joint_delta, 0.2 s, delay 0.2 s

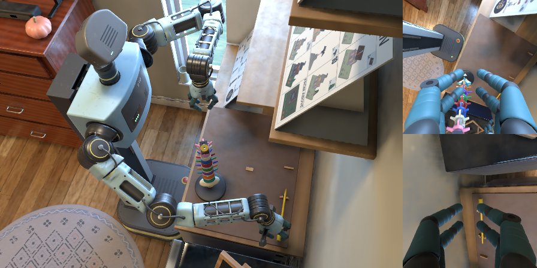R joints 55 25 -49 56 42 -70 -153, 670 -257 927, 37 -3 -93, -92 9 -37, 24, tips 18 -20 131, 19 20 131, -19 20 131, -19 -20 131. L joints 92 43 -77 132 100 -99 -66, 322 103 1131, 0 0 -100, 91 42 0, 22, tips 19 19 131, 19 -18 131, -19 -19 131, -19 19 131. Torso joints 797. Base. Camera 589 -631 2257, -19 47 -87, 97 24 -8

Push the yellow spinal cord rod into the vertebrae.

R501501499500501499500499i500500500m500501500r500500500 L504501498499502501498501t500500500i500499500m500500500r500500500 T459 B500500500
